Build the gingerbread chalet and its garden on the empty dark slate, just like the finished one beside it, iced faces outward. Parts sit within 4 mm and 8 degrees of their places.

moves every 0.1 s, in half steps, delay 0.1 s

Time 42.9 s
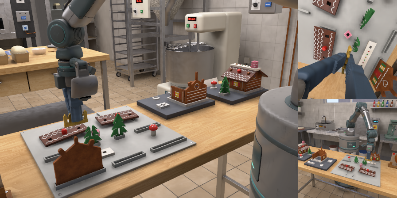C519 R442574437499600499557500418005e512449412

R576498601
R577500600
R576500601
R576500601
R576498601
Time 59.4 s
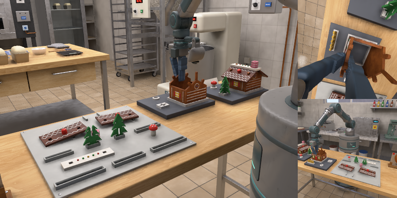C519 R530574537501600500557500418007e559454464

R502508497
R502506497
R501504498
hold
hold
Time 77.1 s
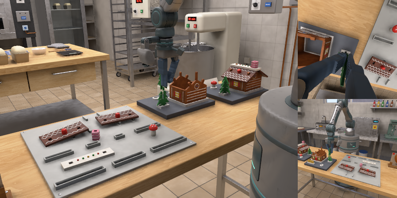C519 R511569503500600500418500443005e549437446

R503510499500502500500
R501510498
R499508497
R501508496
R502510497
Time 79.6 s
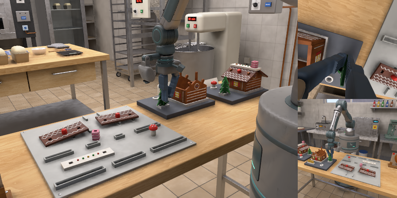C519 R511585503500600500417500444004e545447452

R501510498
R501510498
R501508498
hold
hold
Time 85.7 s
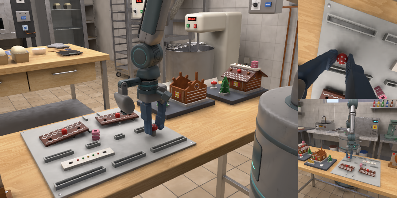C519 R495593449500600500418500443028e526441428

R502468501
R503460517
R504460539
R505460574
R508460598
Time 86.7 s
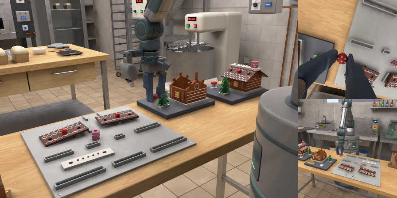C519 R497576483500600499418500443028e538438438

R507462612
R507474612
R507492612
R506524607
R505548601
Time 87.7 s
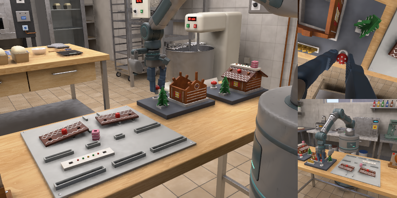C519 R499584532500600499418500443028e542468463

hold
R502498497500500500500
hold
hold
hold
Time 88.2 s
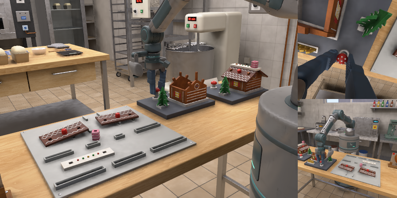C519 R499586533500600499418500443028e542471464

hold
R501494496
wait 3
R501498496
R498500496
R496504495501500498500
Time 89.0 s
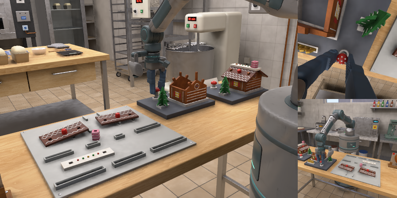C519 R499586532500600499418500443028e542471464

R498506496
R499508497
R501508498
R501510498
R501508498
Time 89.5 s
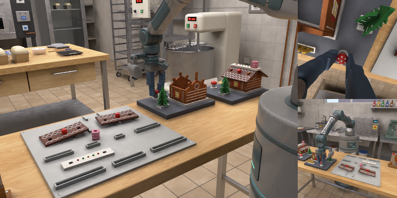C519 R498589532501600500418501443028e541473464

R501506496
hold
hold
hold
R501500498500500500510
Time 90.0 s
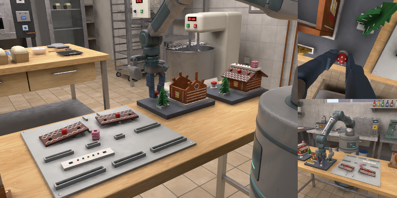C519 R498590532501600500418501443028e541474464

hold
hold
hold
R502494497
R501492496
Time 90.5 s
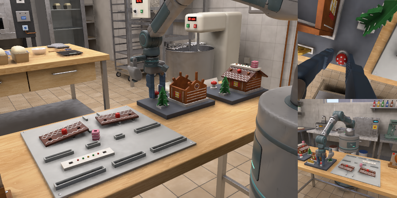C519 R498591532501600500418501443038e541474464

R499486494
R498466496
R496448492
R485448475499502502500
R470460452497504505500
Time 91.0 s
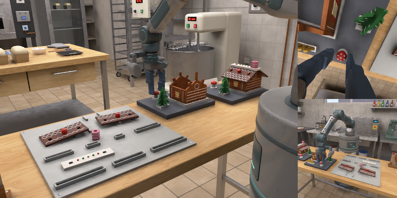C519 R498585532501600500418501443038e541470463

R447472425494506508500
R432478404493508510490
R424488390493510510500
R423496390494510510500
R424506390491508511500
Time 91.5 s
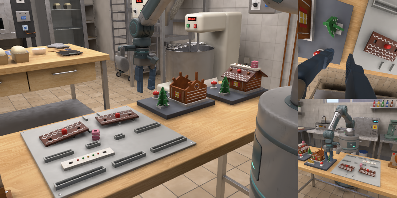C519 R484579513494600496415493448034e536459454

R425514394491508511500
R430522401491508511500
R439524412492508510500
R456524434494506506500
R471518456495504504500
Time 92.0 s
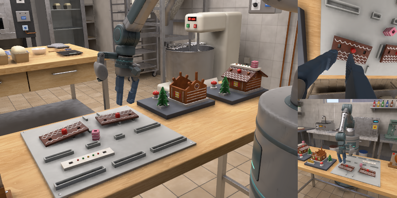C519 R466583487486599490412483456028e527456444

R487510478
hold
hold
R501500498
R502518496501498503500
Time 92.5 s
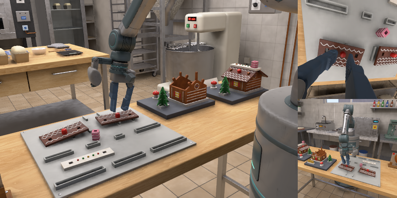C519 R462586482484598489411480458028e525457442

R503536495503496504500
R504534496503496504500
R504516497501498503484
hold
R504502497
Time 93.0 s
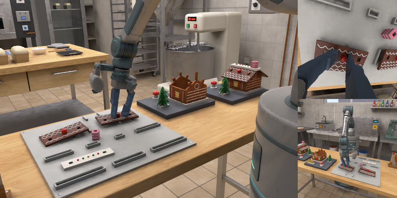C519 R462592481482598489413479456027e524460444

hold
R501496498
R501484498
R504468500500502500495
R515450506500508500500
R530440516497514501500
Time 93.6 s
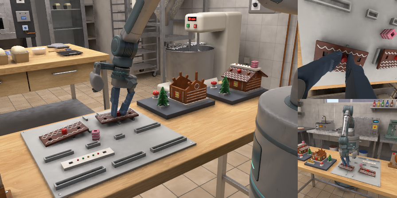C519 R462590482482598489413479456016e524459443

R551432532494524504500
R570424545491534505500
R579418549491538505500
R581418549490538505500
R582426551489540503500
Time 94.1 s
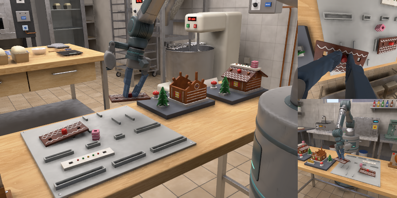C519 R476573491476596489406474478016e537445445

R588434554487542504500
R590444558487544505500
R594448561486546506500
R597452559484546505500
R597454560483546506500
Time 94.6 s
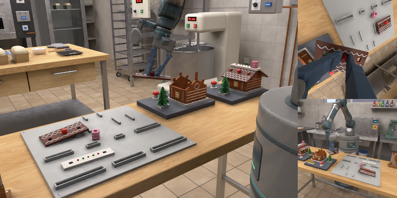C519 R498557505467594489407469518016e555435448

R597458561483546506500
R596462563481546506500
R598482562481544506500
R598508563479544506500
R597530560478544506500
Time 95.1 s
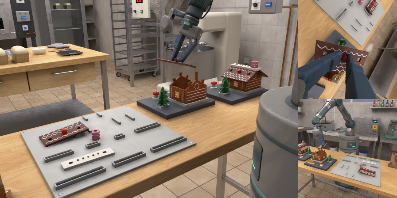C519 R522548522457590489424471558016e572435454

R592540559479542505500
R580550550483536504500
R563556539484530504500
R534554519490518502500
R510544503497508500500
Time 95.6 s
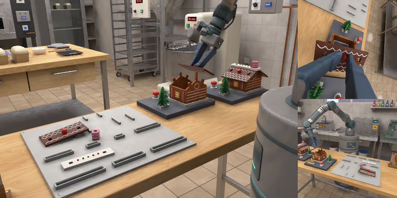C519 R544559536449585489450481585016e584448467

R498522496
R499504494
R502496497
hold
hold
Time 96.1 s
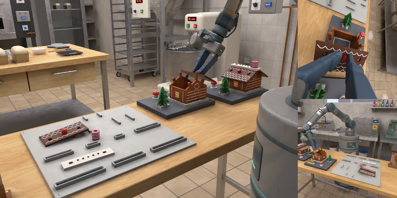C519 R545566537449585489453483587016e585451469

hold
R499496497502502504500
R498496499507504507500
R500498500507506507500
R499500497
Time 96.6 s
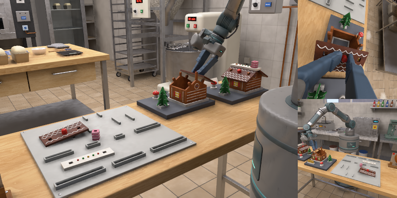C519 R545566537446584493455479587016e586451469

R499504497
R499502494
R499502494
R499502494
R497504493
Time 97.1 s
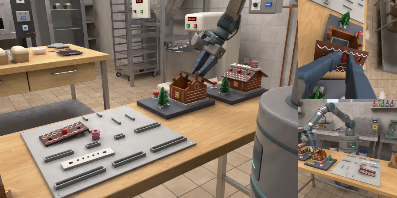C519 R544567537445583494457478587016e586451469

R496506495497498498500
R496506495495496497500
R496508495495496497500
R495508494
R496506492
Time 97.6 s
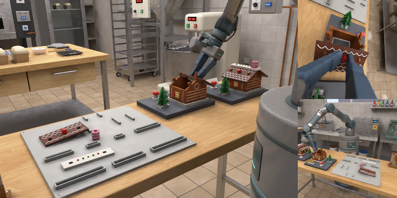C519 R543569536447584490454481587016e585453470

hold
hold
hold
R499498497500500500510
R501498498500500500508
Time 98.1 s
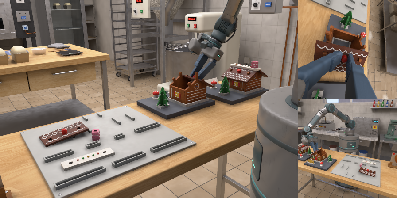C519 R543570536447584490454481587016e584453470

hold
hold
hold
R500494500
R503488502
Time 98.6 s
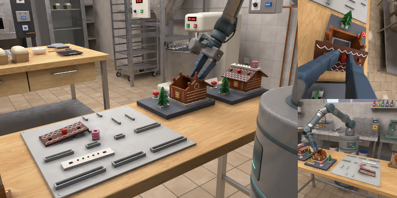C519 R543570536447584490454482587024e584454470

R510476507
R509464504502498501500
R496454495503494499500
R472450478507488497500
R438448456513480495500
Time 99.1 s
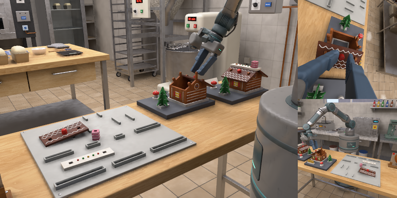C519 R543563536447584490452481585024e585451469

R416460439518472493504
R404480427519468493500
R403502427518466492500
R401516428519466494500
R401522428516466495500
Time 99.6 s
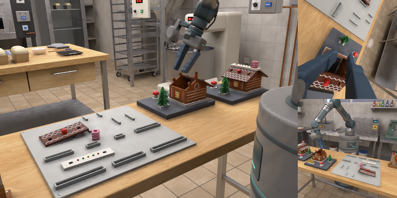C519 R520558521455589491431472566028e572439458

R402522427515466494500
R404522428515466493500
R402522428516466492500
R403524428515466493500
R402522429515464494500
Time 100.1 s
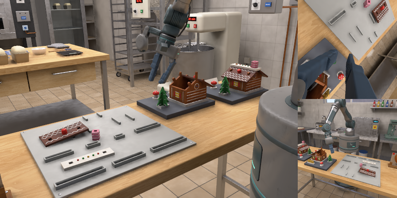C519 R495565503465593491413470538028e555438450

R404524428513464494500
R402522428513464493500
R403524426511466494500
R403522427511466495500
R404524428510464493500
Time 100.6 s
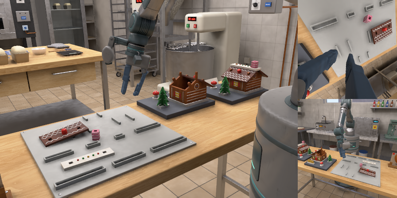C519 R470572485473596492404474506028e537442442

R402522430510464492500
R403524429509464493500
R402522429509464493500
R404522428507462493500
R404522427508462494500
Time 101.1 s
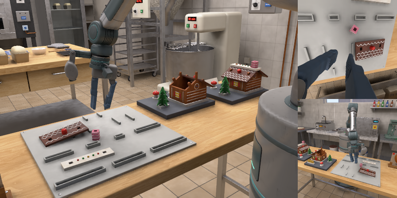C519 R445578467483598493406482472028e519453432

R406524430506464494500
R412522435505468493500
R428520447503474495500
R448518462501480498500
R469514474500486500500
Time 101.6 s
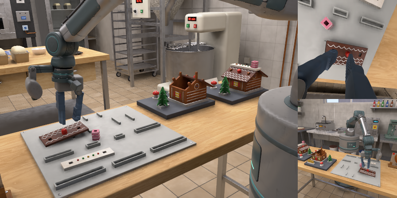C519 R423585451492599493416490446028e505471422

hold
R498498496
hold
hold
hold
R503498500
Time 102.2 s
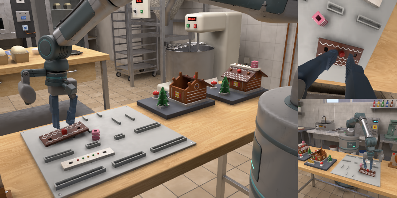C519 R420586449492599493419489443028e502476421

R503498502
hold
R503498500
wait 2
R506520499
R510540500501500498500
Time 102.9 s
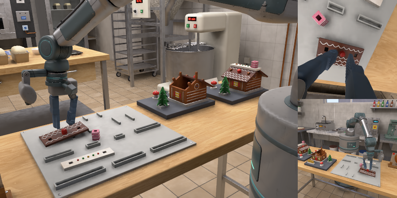C519 R420586449492599493419489443028e502476421

R513538499
R507516500500500500484
hold
hold
R503498500
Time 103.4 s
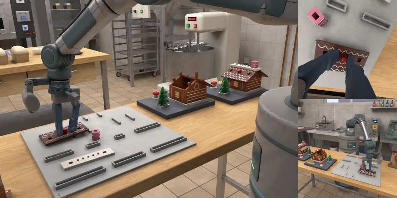C519 R421593450493599493419490443017e501480421

R503496500
R503482500502500501494
R506466502500498500500
R522456511502492497500
R545458527503482492500
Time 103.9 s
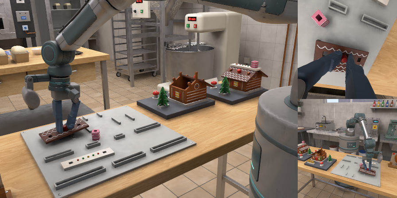C519 R422589450493599493419490442016e502477421

R574458545506470489500
R597458561504462485500
R609458567504458484500
R611460571502456482500
R611460570502456480500
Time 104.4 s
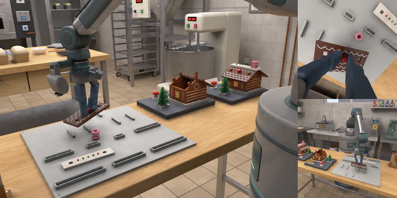C519 R443580464504600496439499420016e509464426

R611462569501456480500
R612464569500456479500
R612466570498454479500
R614468571498454479500
R613470570496456478500
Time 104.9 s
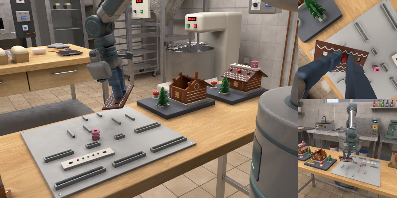C519 R471571482521598501476506403016e520454434

R613468570493458479500
R612470569493456477500
R612468570493456476500
R612470569491458476500
R613468571489458477500
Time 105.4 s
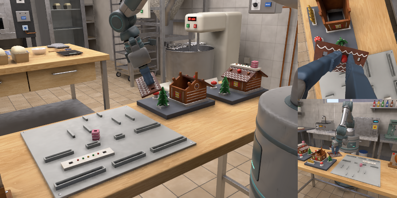C519 R499564500537593505515500401016e530449441

R613472571486460477500
R606486566488462478500
R592504557488466480500
R568522539492476485500
R541528524496488491500
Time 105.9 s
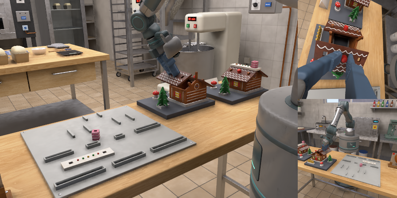C519 R525562517550586509544483412016e539449449

R520520510
hold
hold
hold
R501498498
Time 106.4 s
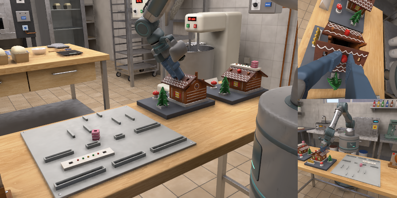C519 R528565519552585510547482413016e540452452

hold
R502500497502500501500
R501502496505498503500
R501504496507498505500
R501504498
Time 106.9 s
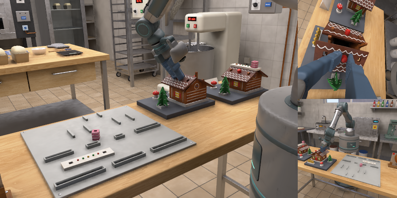C519 R528566519551585512547484414016e540451452

R506504499
R506504499
R504502498
R504502498
R506504499499500497500
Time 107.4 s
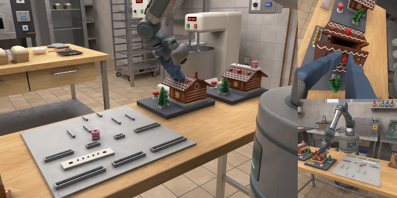C519 R529568519550586513548485413016e540451452

R507508500495502497500
R506508502493504496500
R506510502
R506510502
hold
